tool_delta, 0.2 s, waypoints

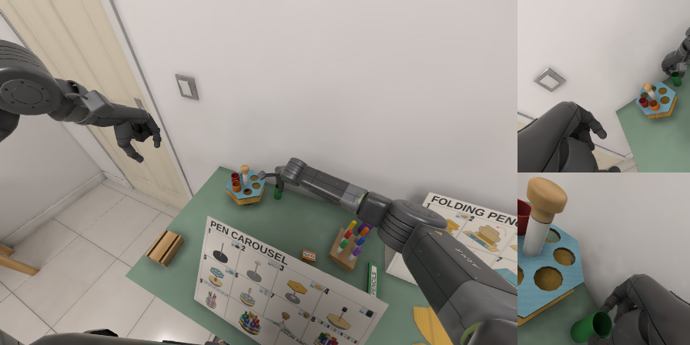R 87 615 509, -1 100 0, -9 0 100, 16, tips 15 24 124, 15 67 125, 6 44 69, -10 41 61, -21 40 55. L -267 288 352, 0 100 0, -35 0 -94, 25, tips 15 -19 124, 15 -75 125, 7 -43 74, -10 -40 66, -21 -39 59. Base. Head 5 46. Camera 689, 0 72 69, 100 0 0

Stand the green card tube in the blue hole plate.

R502500475500500500486t501511498i501490497m500500498r500500498l500500499 L500500500500500500501t500500500i500500500m500500499r500500499l501500500 B500500500 E500500
